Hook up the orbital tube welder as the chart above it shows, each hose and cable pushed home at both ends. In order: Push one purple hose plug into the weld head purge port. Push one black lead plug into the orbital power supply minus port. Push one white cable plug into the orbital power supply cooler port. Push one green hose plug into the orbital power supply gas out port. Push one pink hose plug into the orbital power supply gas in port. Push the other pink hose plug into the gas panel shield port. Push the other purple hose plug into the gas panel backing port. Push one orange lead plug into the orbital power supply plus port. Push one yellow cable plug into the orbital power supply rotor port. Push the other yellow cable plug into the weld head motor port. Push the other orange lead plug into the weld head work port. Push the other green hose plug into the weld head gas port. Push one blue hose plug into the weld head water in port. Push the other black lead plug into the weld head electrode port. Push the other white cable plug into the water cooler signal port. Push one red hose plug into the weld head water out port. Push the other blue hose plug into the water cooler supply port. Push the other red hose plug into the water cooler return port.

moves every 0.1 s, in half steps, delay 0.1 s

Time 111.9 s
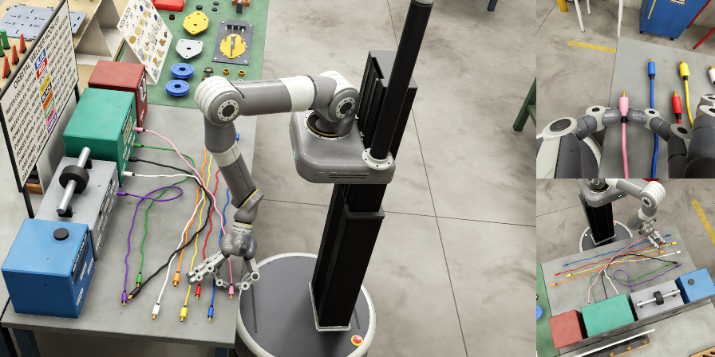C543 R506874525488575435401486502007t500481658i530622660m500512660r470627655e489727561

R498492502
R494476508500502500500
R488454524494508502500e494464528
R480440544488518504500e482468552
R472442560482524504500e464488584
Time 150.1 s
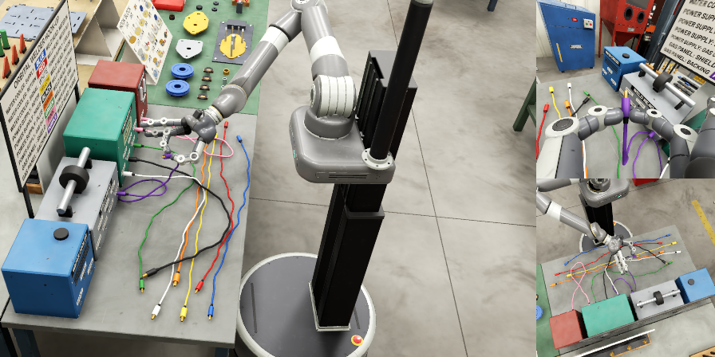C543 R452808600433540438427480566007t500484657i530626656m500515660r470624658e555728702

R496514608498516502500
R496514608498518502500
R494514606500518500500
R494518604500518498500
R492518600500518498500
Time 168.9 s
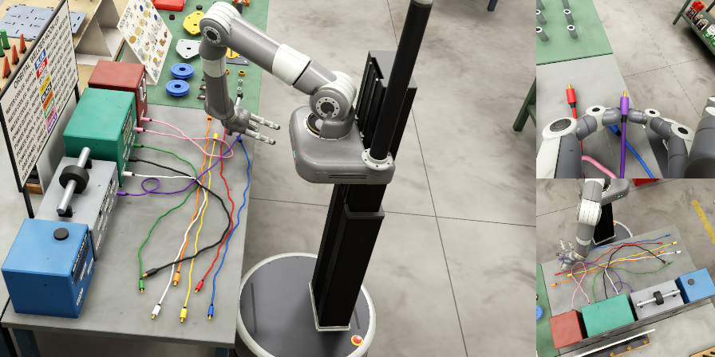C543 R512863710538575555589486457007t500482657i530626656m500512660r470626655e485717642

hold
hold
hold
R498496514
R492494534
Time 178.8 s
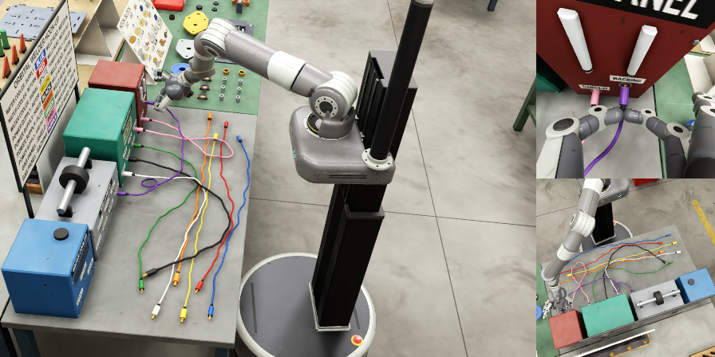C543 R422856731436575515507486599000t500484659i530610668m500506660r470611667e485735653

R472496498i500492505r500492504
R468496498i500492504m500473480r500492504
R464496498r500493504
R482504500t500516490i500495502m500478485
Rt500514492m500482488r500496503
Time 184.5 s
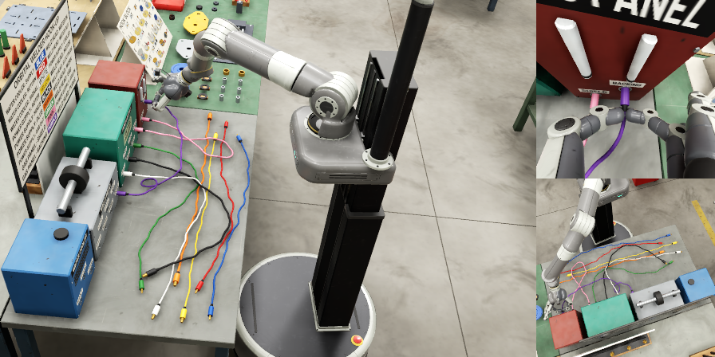C543 R421856732436575515507486599001t500486659i530607671m500510661r470605672e485735653

R472496494r500495502
hold
Rr500497501
Rt500518488i500502499m500472480r500497501
R474496496t500511492i500505496m500482486r500505498
R476496494t500497497i500510493m500501495r500519489
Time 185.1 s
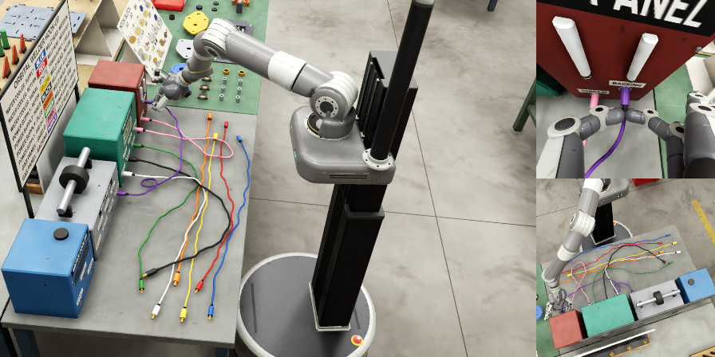C543 R420856732436575516507486599001t500486658i530607671m500510661r470597675e485735653

R482490494t500487501i500516487m500515499r500521487
R496484494t500484502i500514488m500517500r500520486
R518464496m500516502r500512490e500470490
R532440502498504502500t500493500i500508493m500507501r500507494e504450486
R538446502500514506500t500498500i500508493m500502501e506444482
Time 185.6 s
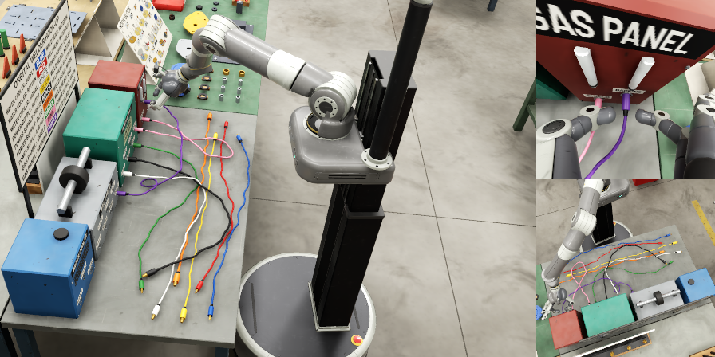C543 R420850730435575515507486599031t500472659i530619662m500526660r470622659e485731651

R538466498502524510500t500500499i500505496
R536482496504528514500m500499500
R536492498506530516500
R538500496508532514500
R540504496510532514500e480508458
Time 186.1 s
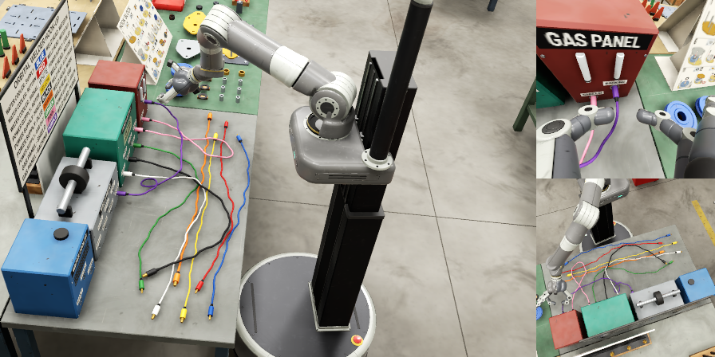C543 R431842731433566534533485593032t500471658i530625657m500527660r470625657e486720646

R542508496510532512500e478518456
R544512498508534510500e478522456
R544516500506536508500e478526454
R546520498506536506500e478532450
R548524496504536502500
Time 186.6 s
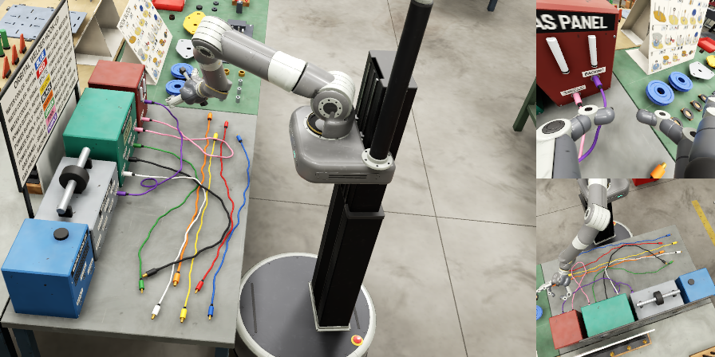C543 R444845731442557559562483577032t500471658i530625657m500527660r470625657e480724635

R548526496502536500500
R550528498500536498500
R548530498496536496500
R546532498492536496500
R544532498490534496500
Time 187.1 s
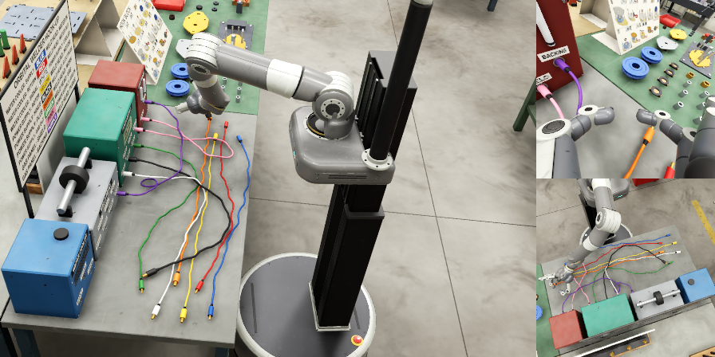C543 R458853730465558573584483552032t500471658i530625657m500527660r470625657e476731623

R544532498488534494500
R540532498486534494500
R536532500484532496500
R536532500482530496500
R530528500484528498500
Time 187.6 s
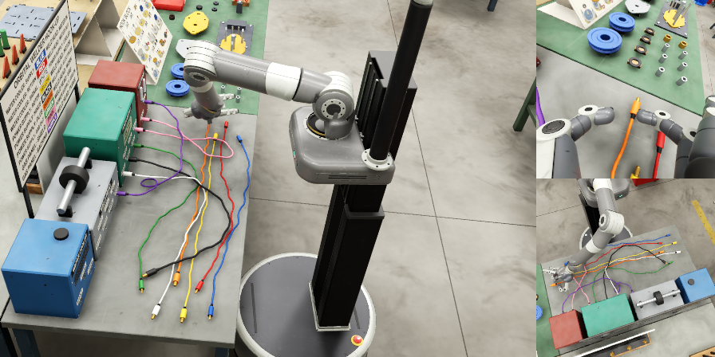C543 R470862730491569572595485526032t500471658i530625657m500527660r470625657e475735620

R522524498486524498500
R512518498492516498500
R506514500496510500500
hold
hold
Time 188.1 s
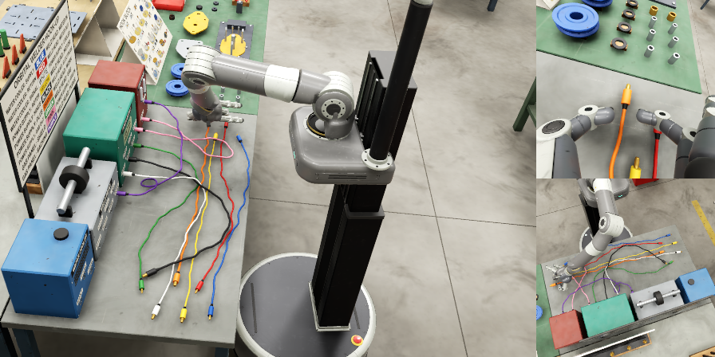C543 R474868729503575566598486511032t500471658i530625657m500527660r470625657e475739621

hold
R502506512t500504500m500496500
R504516524500502498500t500505500m500495500
R504526526m500495500
R504528522t500503500m500495500
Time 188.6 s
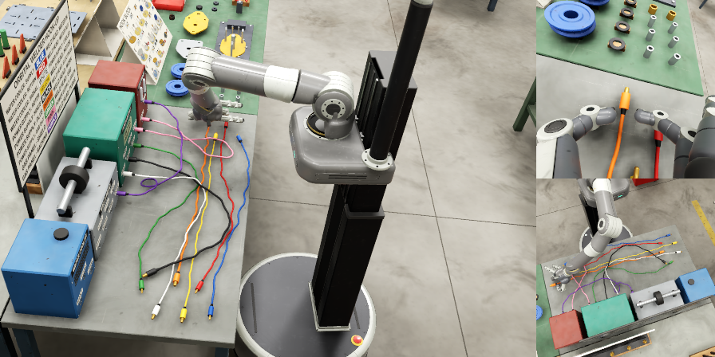C543 R475870733504575566598486510025t500475658i530625657m500523660r470625657e475742623

R504524514t500503500m500495500
R500518506t500503500m500495500
Rt500503500m500495500
R502506498t500503501m500495500
Rt500503501m500495500
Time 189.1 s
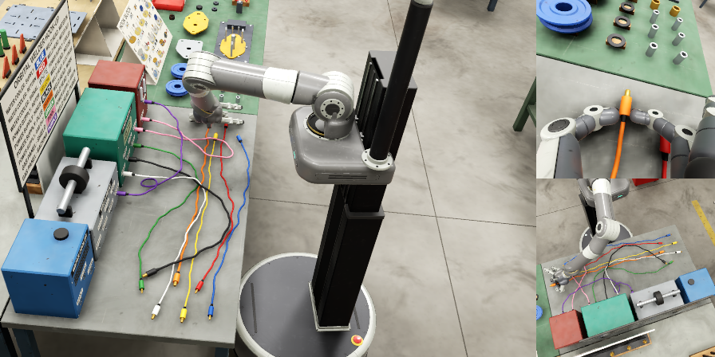C543 R475874736504575566599486510014t500479657i530625657m500516660r470625657e475747626

Rt500499500m500499499
R504506500t500505497i500497502m500490494r500496503
Rt500511493i500494505m500480487r500493506
Rt500515491i500493506m500475483r500493506
Rt500515492i500492506r500492506
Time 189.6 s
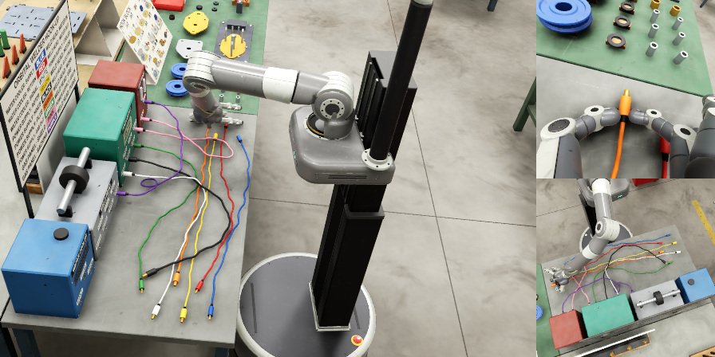C543 R475874736504575566599486510011t500480656i530621660m500514660r470620661e475747626

Rt500516492i500492506m500473483r500492506
Ri500492506r500492506
Ri500492505m500473482r500492506
Ri500492505r500492505
Ri500492505r500492505
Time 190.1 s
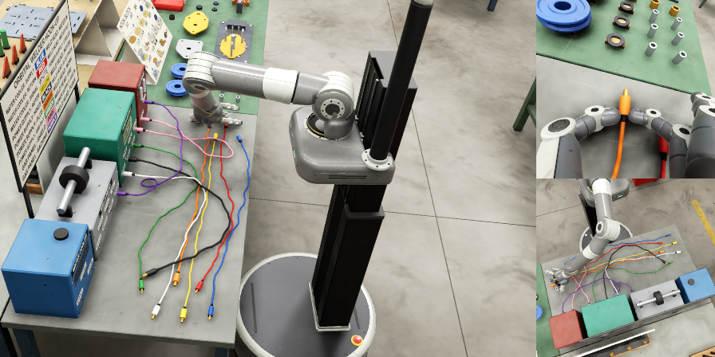C543 R476874736505575566598485510010t500480657i530608669m500514660r470616664e475747626

Ri500492505r500492505
Ri500492504r500492505
Ri500496502
Ri500497501r500492505
Ri500497501r500492505
Ri500509495m500473481r500507495
Ri500516491r500514488
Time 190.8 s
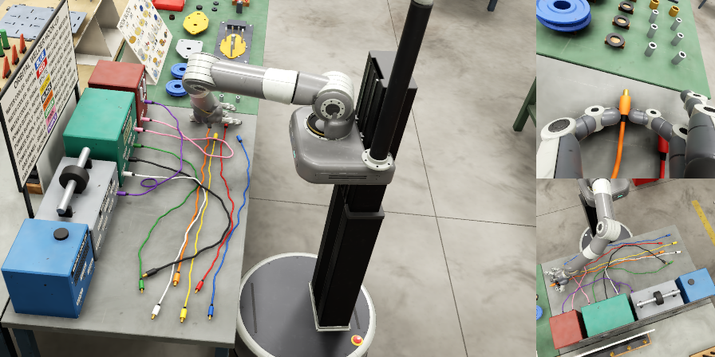C543 R476874736505575566598484510010t500480657i530597675m500514660r470613666e475748625

Ri500516490r500514488
Ri500515489r500512489
Ri500515488r500504497
Ri500511492r500499501
Ri500507495
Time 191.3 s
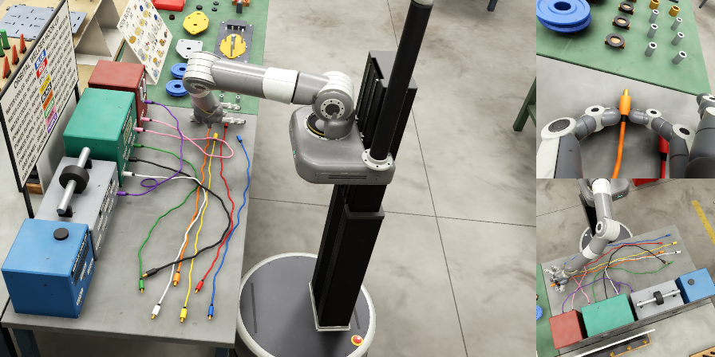C543 R476874736504575566598486510010t500480657i530619662m500514660r470630652e475747626

R498506500500500500500i500503497r500497503
hold
hold
R498490498
R498468498
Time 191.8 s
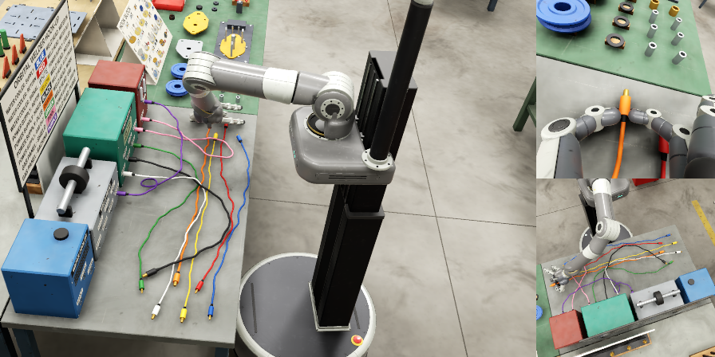C543 R476874736504575566598486510010t500481657i530622659m500514660r470626655e475747626

R498436496
R500410490
R498398480502496500500
R496398470504488500500
R492402460510480500500e520408454
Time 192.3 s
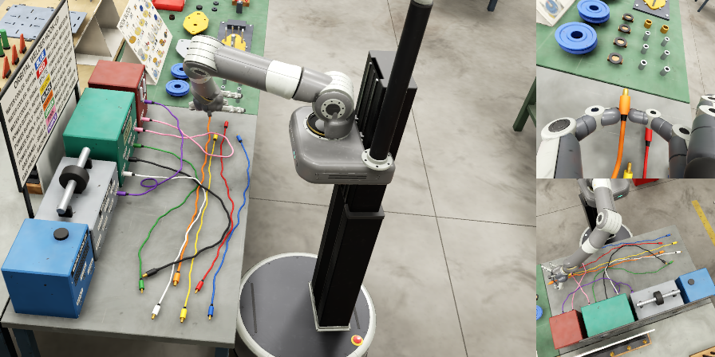C543 R475856733503574567598486511010t500480657i530621660m500514660r470626656e476730622

R492410450514472500500e520424442
R488424442516468500500e522436442
R486438438516468502500e522448448
R484452436516468504500
R482462434514466504500
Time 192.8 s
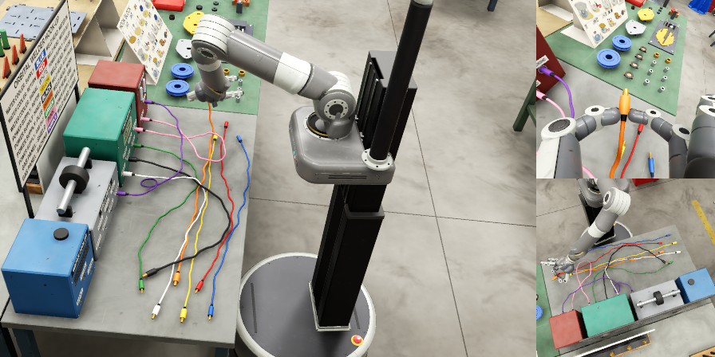C543 R472832719484566574592484535010t500480657i530621660m500514660r470626656e483708609

R478472430512464504500
R474482428510464504500
R470492428506464504500e506492478
R466500428502462502500e504496488
R462510430500462500500
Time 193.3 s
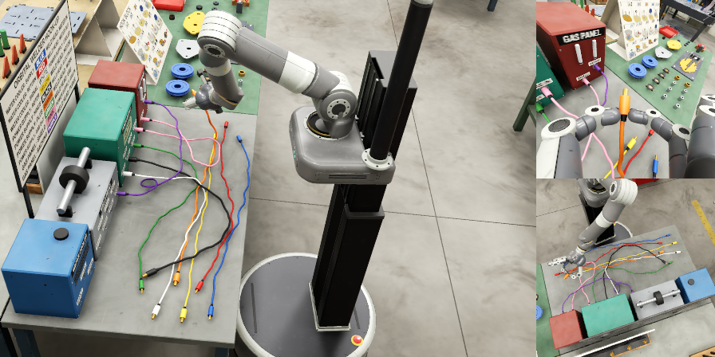C543 R465825700457557570576482562010t500480657i530621660m500514660r470626656e487701600

R460516434496464498500
R456524438494464496500
R452530442492462492500
R450538448490464490500e494506520
R448542454490466488500e492512520
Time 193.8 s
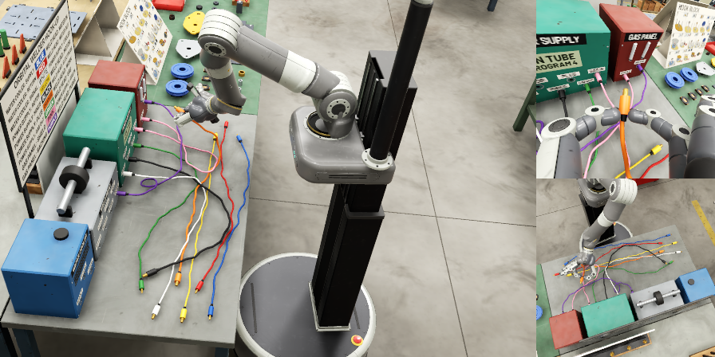C543 R452830681438561549549482585010t500480657i530621660m500514660r470626656e487701601

R442548460490466484500e490516522
R438552466490466482500
R436556472492468482500
R432558478494470484500
R432556486496476488500e480544526
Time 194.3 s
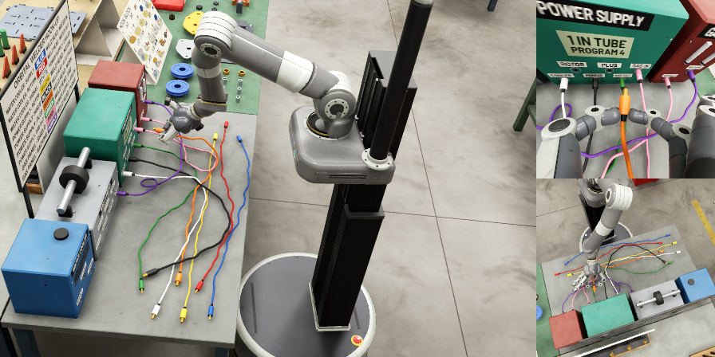C543 R436845670436573523517485597010t500480657i530621660m500514660r470626656e483706607

R438548492498486494500e480548514
R454534496e486536506
R472518498e494518506
R488504500e498508502
Re500502498
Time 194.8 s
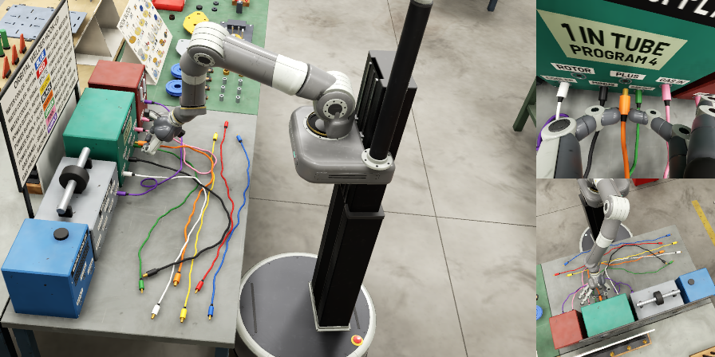C543 R421856667438577514505486599010t500480657i530621660m500514660r470626656e479716612

hold
R500500500
R500500500
hold
hold
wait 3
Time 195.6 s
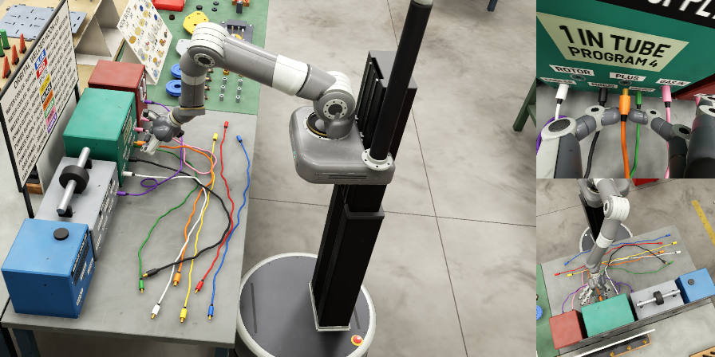C543 R421856667438577514505486599010t500480657i530621660m500514660r470626656e479717611

R494498500498498496500
R486496500498498494500
R484496500
R488498498500500498500
R488498500
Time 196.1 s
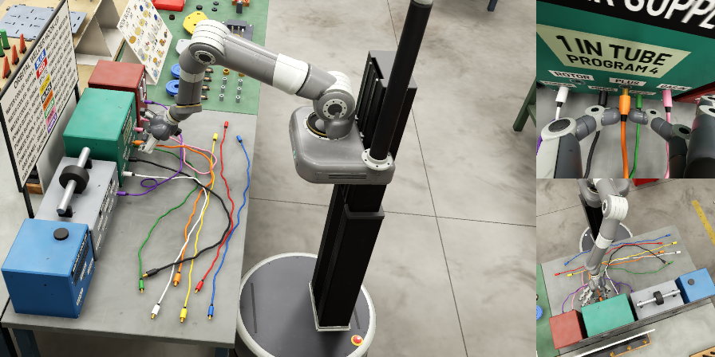C543 R418856667440579513504486599010t500480657i530621660m500514660r470626656e480716613

R490500502500500498500
R490502502e498504496
R488500500
R486500500
R486500500
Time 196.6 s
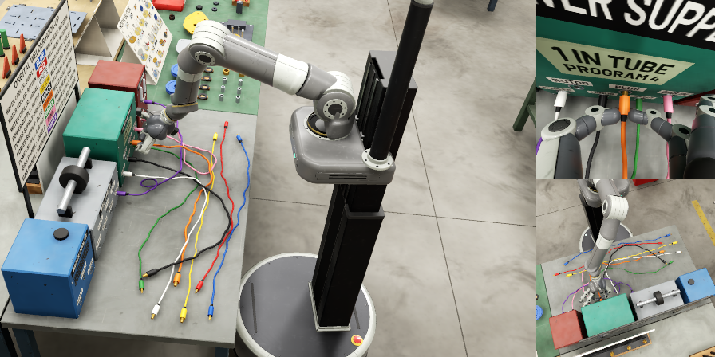C543 R416856667441580513503486599010t500480657i530621660m500514660r470626656e480716613

hold
R490498500
hold
hold
R492500500t500508496i500502498m500485492
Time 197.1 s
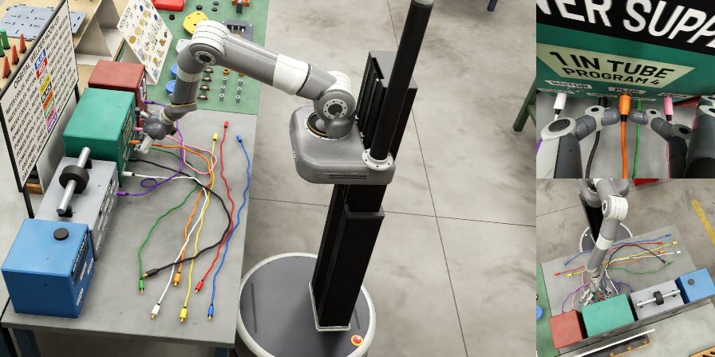C543 R415856668441580513503486599010t500480657i530621660m500514660r470626656e480716613

R496500500t500501500i500501500m500499500
R498500500500500502500t500498500m500501500
R504502498500500504500t500497500i500501499m500503500
R512504498500502506500t500496500i500499501m500503500
R518504498500504508500t500498500i500497503
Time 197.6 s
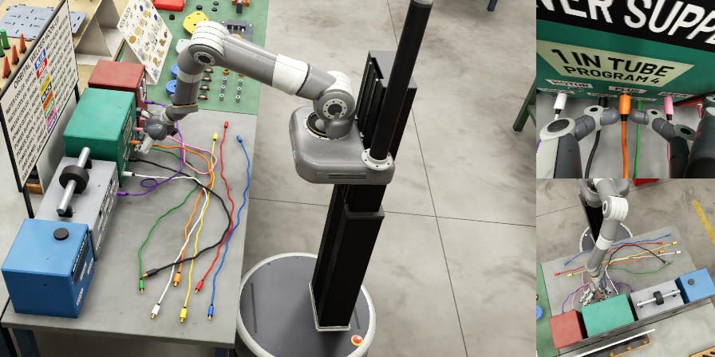C543 R416856667439578513504486599014t500478657i530622660m500516661r470626656e479717613

R516504498500504508500t500501500i500501500m500503500
R514504498502502506500i500503498
R508502500i500504497r500499501
R504500500500500502500i500503497
Ri500502498m500500499
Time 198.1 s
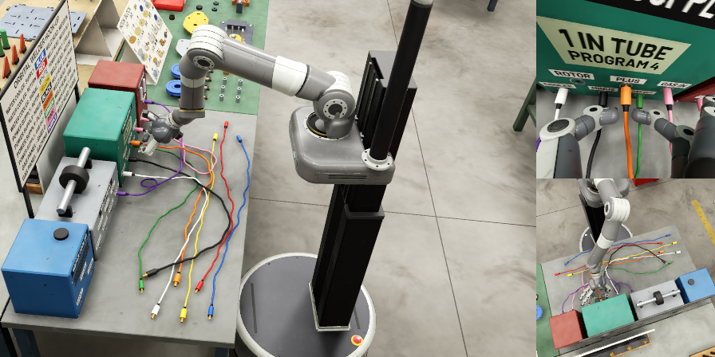C543 R419857667436575515507486599017t500478657i530623658m500519661r470626656e479718611

hold
Rt500504500m500495499
R500502500t500505500m500495500
R500504500m500495500
Rt500504500m500495500
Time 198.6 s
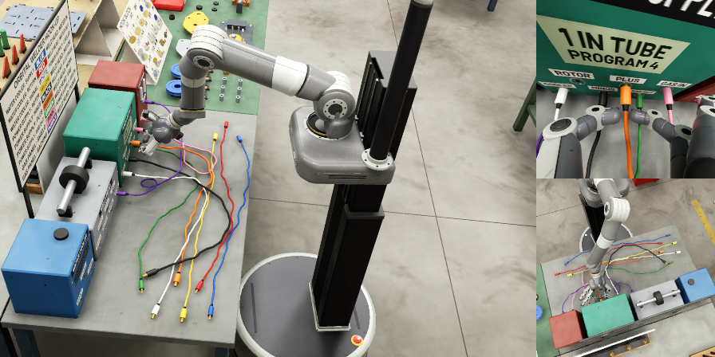C543 R419857667435575515507486599010t500482657i530621660m500515660r470625657e479719611

Rt500503500m500495500
Rt500503500m500495500
Rt500504500m500495500
R500498500t500504500m500494500
R498496500t500505500m500499499
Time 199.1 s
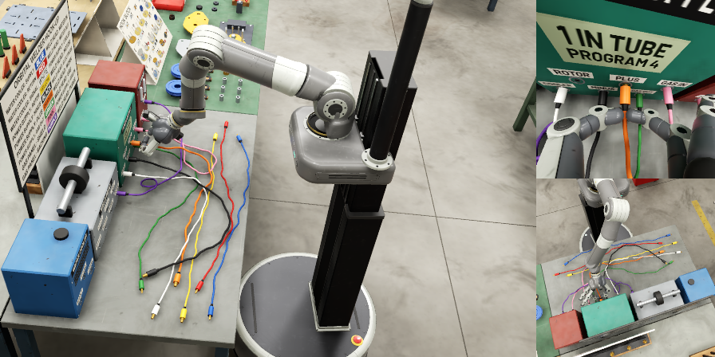C543 R419857667435575515507486599002t500485658i530621660m500511661r470625657e479719611

R494494500t500504497m500492495r500499501
R490494498t500511493i500499500m500482488r500495504e500498492
R484494498t500516489i500496503m500472481r500493506e500500492
R480496498t500518488i500493505m500470479r500493506e500500496
R474496498i500494504r500492506e500500498
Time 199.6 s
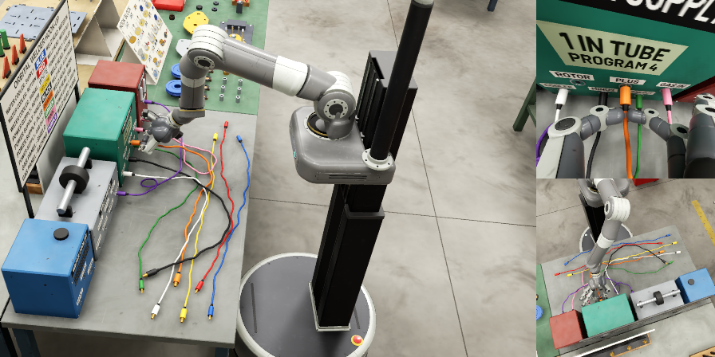C543 R419856667436575515507486599002t500486658i530615665m500511661r470620661e479718611

R470498498i500497502r500492506e498504498
R470498498i500499500r500492506
R470496498r500492505
Rr500492505
hold
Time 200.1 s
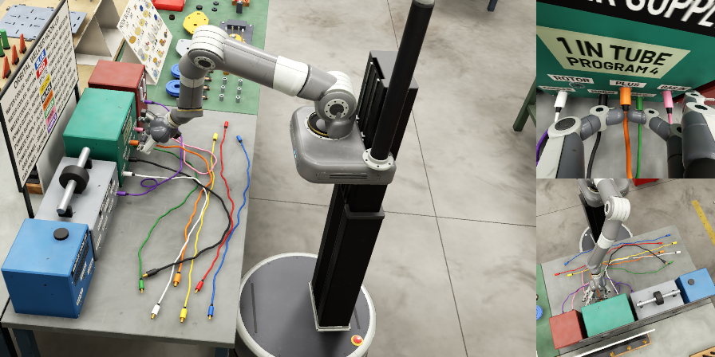C543 R418856667436575515507486599002t500486658i530603673m500511661r470608670e479719610

R470496498i500505497r500494503
hold
Rt500517488m500471479
Rt500510492i500505496m500480486r500505497
R474494498t500496497i500510493m500499495r500516490
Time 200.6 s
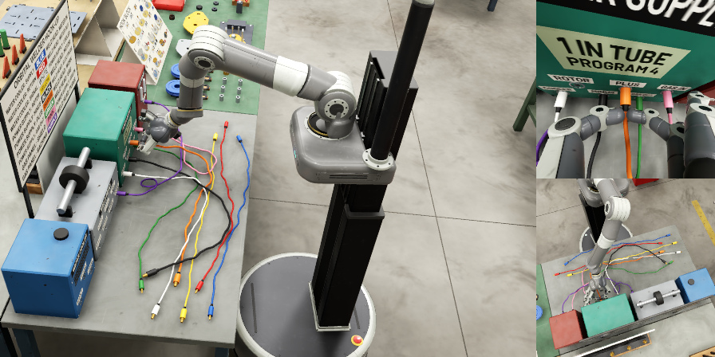C543 R418856667436575515507486599002t500486658i530607671m500511661r470601674e479719610

R480490498t500486501i500517487m500513499r500523484
R494484498t500484503i500517486m500516500r500516489
R514460498t500486503i500511491m500517502r500510492
R534442504t500494501i500505496m500507501e522444494
R556444512500502500500t500498499i500505496e524446498
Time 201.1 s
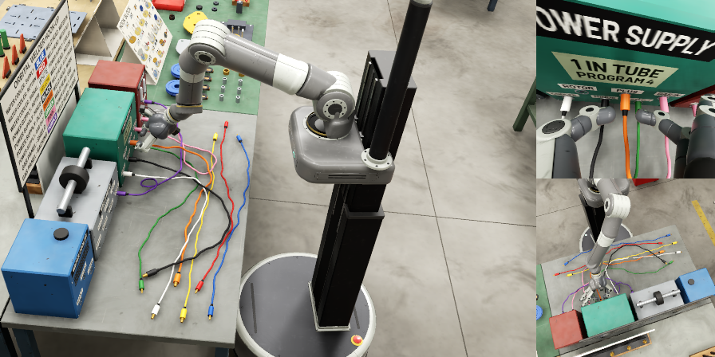C543 R418850666435575515507486599032t500472659i530621660m500527660r470623658e480714610

R572462518500508502500t500500499m500499500e520458504
R568484520500518506500e508484494
R556500518502526512500
R546508516506530516500
R546512518508532516500
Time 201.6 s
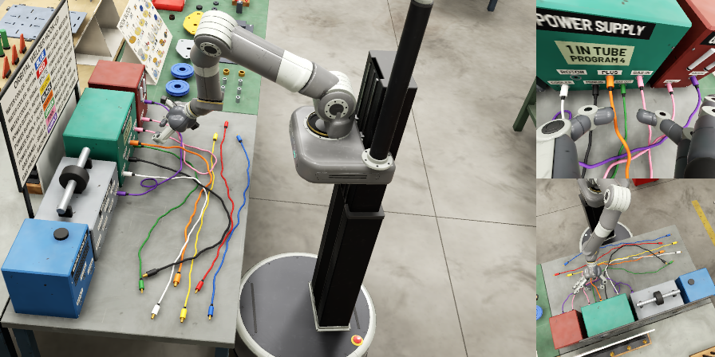C543 R434843672434570526523486596032t500471658i530623658m500527660r470625657e484706608

R546514520510532514500
R546516522510534514500e482548458
R548518522508534512500e484550456
R548520522508534510500e488548460
R548522524508536506500
